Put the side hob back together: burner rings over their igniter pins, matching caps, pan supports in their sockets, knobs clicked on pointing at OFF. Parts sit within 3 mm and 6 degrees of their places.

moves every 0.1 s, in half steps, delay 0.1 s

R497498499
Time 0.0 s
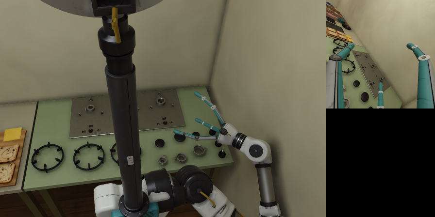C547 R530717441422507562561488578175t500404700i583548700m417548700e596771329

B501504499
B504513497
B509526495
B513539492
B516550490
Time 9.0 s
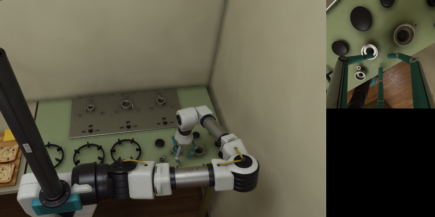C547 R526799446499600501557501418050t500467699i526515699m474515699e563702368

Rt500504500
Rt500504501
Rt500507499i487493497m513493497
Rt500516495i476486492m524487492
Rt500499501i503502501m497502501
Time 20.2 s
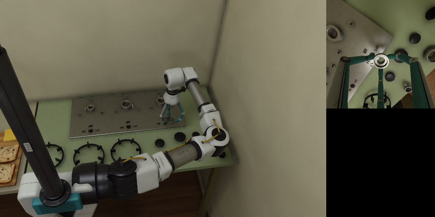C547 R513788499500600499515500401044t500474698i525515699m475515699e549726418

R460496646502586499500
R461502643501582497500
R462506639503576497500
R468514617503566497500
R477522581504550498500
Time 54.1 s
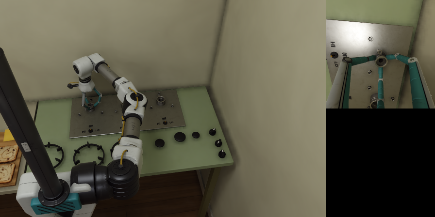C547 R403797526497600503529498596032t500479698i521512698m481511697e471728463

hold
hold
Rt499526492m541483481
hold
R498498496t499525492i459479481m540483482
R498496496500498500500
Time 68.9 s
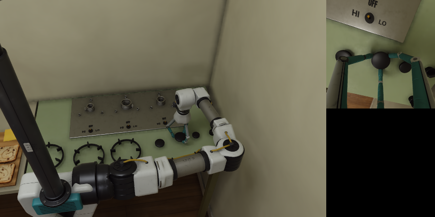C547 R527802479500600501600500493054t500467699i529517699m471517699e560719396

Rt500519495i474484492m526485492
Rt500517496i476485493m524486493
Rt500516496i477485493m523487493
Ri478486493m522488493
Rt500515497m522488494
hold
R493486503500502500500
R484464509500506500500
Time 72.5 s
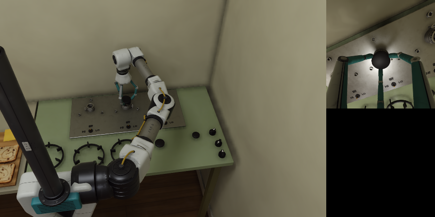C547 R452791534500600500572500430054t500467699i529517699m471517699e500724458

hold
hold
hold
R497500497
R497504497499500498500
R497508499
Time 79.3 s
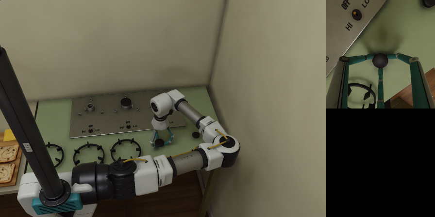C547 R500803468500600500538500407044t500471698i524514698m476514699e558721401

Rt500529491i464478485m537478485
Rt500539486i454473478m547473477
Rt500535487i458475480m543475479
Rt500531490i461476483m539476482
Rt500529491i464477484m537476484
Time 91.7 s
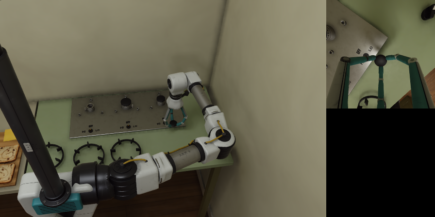C547 R514790492500600500523500403032t500478696i519513697m482512698e553721412

R343484543500484500500
R343486543500484500500
R341488546501484502500e413508598
R343490545501484502500
R343490545501484502500
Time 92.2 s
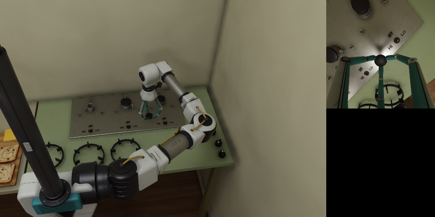C547 R483788502500600500534500406032t500478696i519513697m482512698e538724433

R343492545502484499500
R343494545502484499500
R343494545502484499500
R343496543503484501500
R343496543503484501500
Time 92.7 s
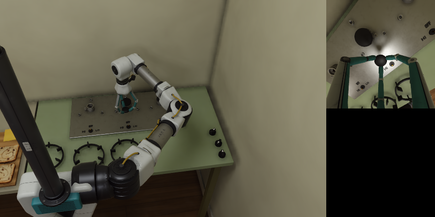C547 R451787512500600500545500411032t500478696i519513697m482512698e515725451

R343498543503484501500
R343500545502484499500
R349504542500486500500t500538485i451468471
R358508539502488499500
R389514530503490501500
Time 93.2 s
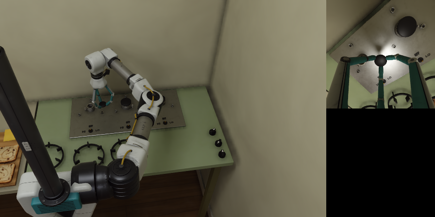C547 R419787521500600499554500416032t500477697i519512697m482512698e485723462

R421520519503492501500
R459518510503494501500
hold
hold
R498498496
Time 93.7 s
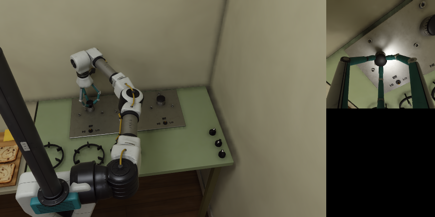C547 R403791526500600500559500419032t500477697i519512697m482512698e467723463

hold
Rt500537485i452469471m548469470
hold
hold
R498496496
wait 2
R498500496
R498504494
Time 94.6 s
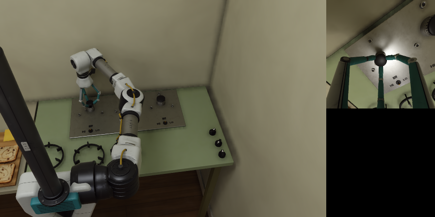C547 R403791526500600500559501419032t500477697i519512697m482512697e468723463

R498510494
R498510494
R498512496t500538485i451468470
R498510496
R498512496
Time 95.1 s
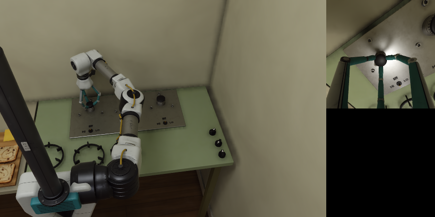C547 R403793525500600500559501419032t500477697i519512697m482512697e468724463

R498512496
hold
R499504498
hold
hold
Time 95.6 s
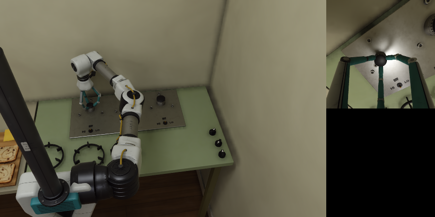C547 R403795525500600500559501419032t500477697i519512697m482512697e468725463

R499498498
hold
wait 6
Rt500536487i453469472m547470472
Rt500518495i476484490m524484490
Rt500500499i500500501m500500501
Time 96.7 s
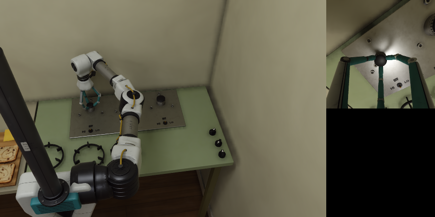C547 R403795525500600500559501419032t500477697i519512697m482511697e468725463

Rt500500499i500501500m499501500
Rt500499500i501501500m499501500
Rt500499500i501501499m499501499
Rt500501500i500500499m500500499
R498486494t500493500i507503500m492504500
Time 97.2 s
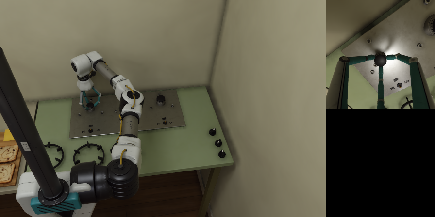C547 R403795525500600500559501419038t500474697i522514697m479513698e468725463

R496468491t500485502i512506502m487507502
R489452468503500503500t500480502i517509502m483509502
R477448434506500508500t500480501i517509501m483509501
R466452401509500511500t500482500i517509500m483509500
R461462380508500514500t500483500i516509500m484509500
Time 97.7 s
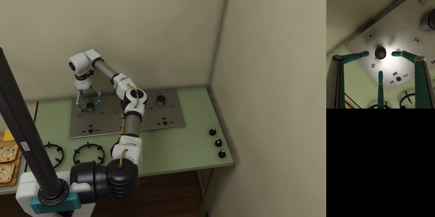C547 R401788520497600503559504419085t500449699i542524699m459524699e472724463

R458472372508500514500t500483501i515509500m484509500
R457478369508500514500t500483501i515509500m485509500
R456484367508500514500t500483500i515509500m485509500
R456486367510500513500t500484500i515509500m485508500
R456488367511500515500t500488500i512507500m488507500
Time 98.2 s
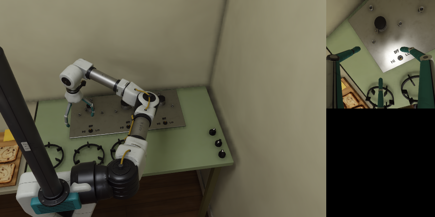C547 R392783495487599510558516420144t500420700i567539700m433539700e484726462

R456490367511500515500t500495500
R457492369509500516500t500499500i502501500
R457494369509500516500
R457494369509498516500
R456496367508498514500
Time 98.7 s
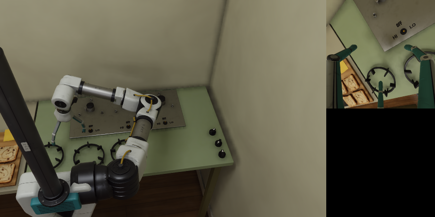C547 R383782469477596518555528422164t500412700i576544699m423544700e486730461

R458498370510498513500
R457500375509500511500
R463502390507500512500
R468504407506500510500
R481502437
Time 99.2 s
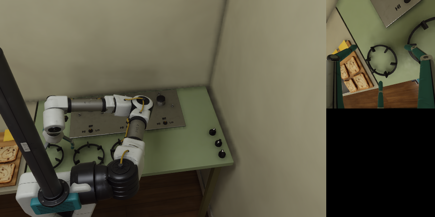C547 R375781446468592524553538424164t500412700i576544699m423544700e478732462

R487500464
hold
R498500494
hold
hold
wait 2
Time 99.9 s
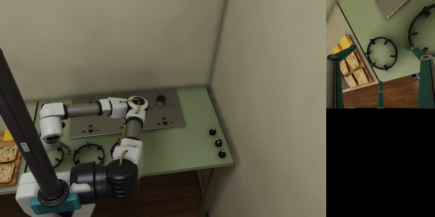C547 R372782438466591525552540425164t500412700i576544699m423544700e473734462

R497500499
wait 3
R485508506493500488500
R472518516484500476500
R458532524472500464500
R455544527467500457500
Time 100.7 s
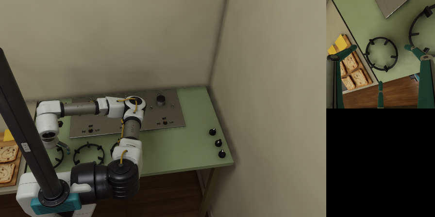C547 R370784440473594520554533423164t500412700i576544699m423544700e470733462

R458554524467500457500
R467562520471500462500
R480558510480500473500
R491546504t500502500i498499500m502499500
R497528499t500504501i494496502m506497502
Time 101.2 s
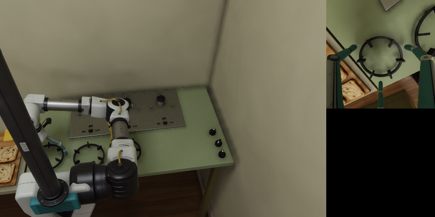C547 R365796443499600500559501419164t500412700i576544699m423544700e453735460

Rt500514503i481489504m518489504
Rt500502500i497498500m502498500
Rt500509501i488493502m511493502
R499500498t500528502i464479501m535480501
Rt500548500i440465495m560466495
Rt500550499i437464493m563464493
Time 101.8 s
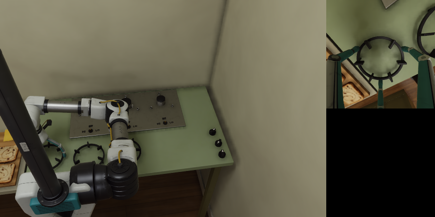C547 R365799443500600500559500419143t500421701i567539701m433539702e452737460

Rm563463493
Rt500546500i436463493m563461493
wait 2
R503478507502506499500
R510456524502512499500
R524440559502524499500
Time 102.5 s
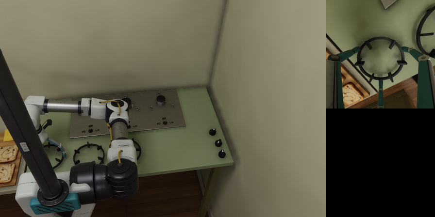C547 R366798443500600500558500418142t500424701i566539701m433540702e452737460

R542438593501534502500e556452516
R555450618501542502500e570446517
R560460631501546502500e570452512
R562470635500548500500e561466507
R562478637500548500500i436464493m564462493e554478504
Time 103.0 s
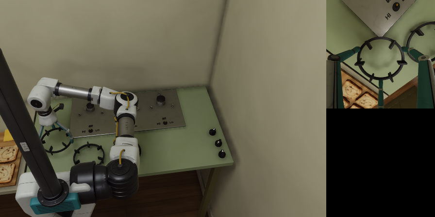C547 R375788464499600500535501406142t500424701i566539701m433540702e462728463

R563484638500548500500
R563488638502550499500
R563492638502550499500
R562494637502550499500
R563500638502548499500
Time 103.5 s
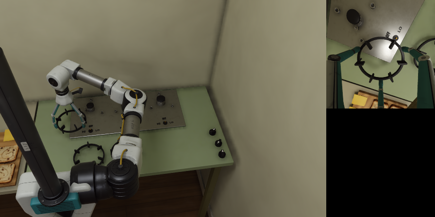C547 R388786493500600500501500400142t500424701i566540701m433540702e471724463

R564504636502546499500
R560512631502544499500
R556518620503540501500
R542526591503532501500
R528530558503522501500i435465493
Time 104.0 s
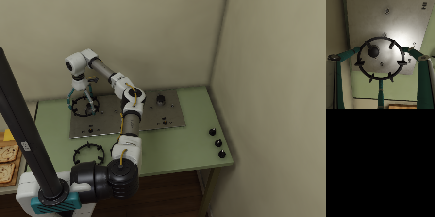C547 R400788520499600500470499405142t500424701i566539701m433540702e470722463

R513524527502512499500
hold
hold
hold
hold
hold
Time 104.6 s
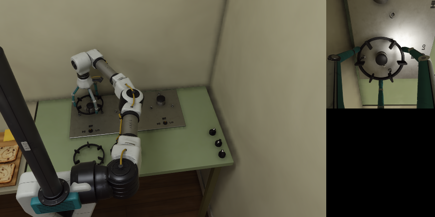C547 R403793526499600500463500407142t500424701i566540701m433540702e468723463

hold
R498494494
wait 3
Rm565463493
R501500497
R503504497
R503508497
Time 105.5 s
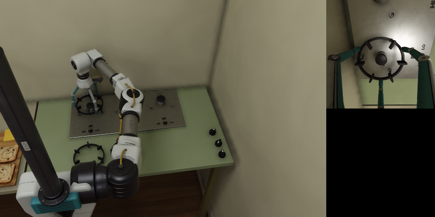C547 R403793526499600500463500407142t500424701i566540701m433540702e468723463

R500508496
R498508496
R498508496
R498508496
R498508496
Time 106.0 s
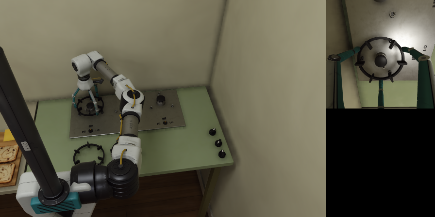C547 R403795526499600500463500407142t500424701i566540701m433540702e468725463

hold
hold
R499498498
hold
hold
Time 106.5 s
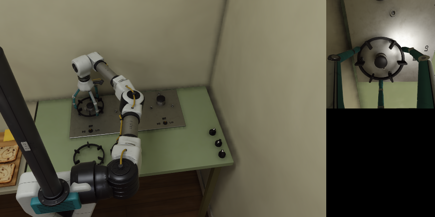C547 R403797526499600500463500407142t500424701i566540701m433540702e468725463

R498500496t500537501i447472498m553470498
Rt500514501i480489502m520489502
Rt500499500i501500500m499500500
Rt500499500i501501500m499501500
Rt500499501i501501501m499501501
Rt500499501i501501501m499501501
R499494498
R499470498t500493499i504502499m496502499
R500442494i505501498m495502498
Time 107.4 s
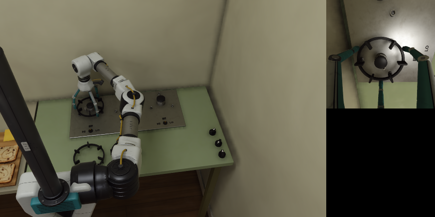C547 R403797526499600500463500407150t500420701i569542702m429542702e468726463

R509426458500500506500t500494499i505501498m496501498
R518424413503498512500i504501499m498500499
R532442372502498516500m499500499
R537456349504496520500
R540472339502496521500
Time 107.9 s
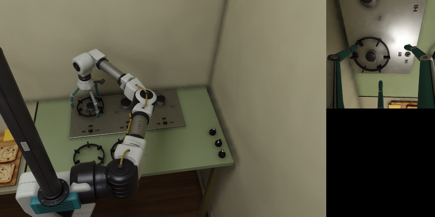C547 R406784513493600502463500407162t500412700i576544700m425544700e482723462

R538478335502496521500m499500500
R538486333502496521500
R538490333502496521500
R538494333502496521500
R538496335502496521500
